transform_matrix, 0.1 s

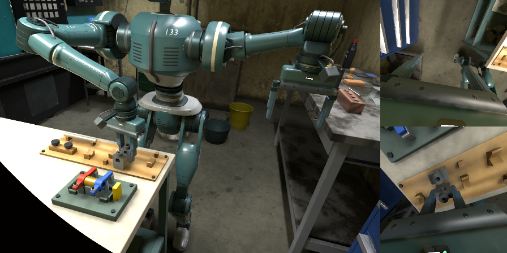R 372 9 50, 0 0 -100, -18 -98 0, 36. L 357 468 251, 0 0 -100, 0 -100 0, 110. Base. Camera 936 335 488, -86 -19 -47, -26 96 7
right matrix: 0.984 -0.178 0.000 0.372 -0.178 -0.984 -0.001 0.009 0.000 0.001 -1.000 0.050; gripper: 0.036
left matrix: 1.000 0.000 0.000 0.357 0.000 -1.000 0.000 0.468 0.000 0.000 -1.000 0.251; gripper: 0.110
base: 0.000 0.000 0.000

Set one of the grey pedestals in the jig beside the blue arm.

right matrix: 0.984 -0.178 0.000 0.372 -0.178 -0.984 -0.001 0.009 0.000 0.001 -1.000 0.085; gripper: 0.030
left matrix: 1.000 0.000 0.000 0.357 0.000 -1.000 0.000 0.468 0.000 0.000 -1.000 0.252
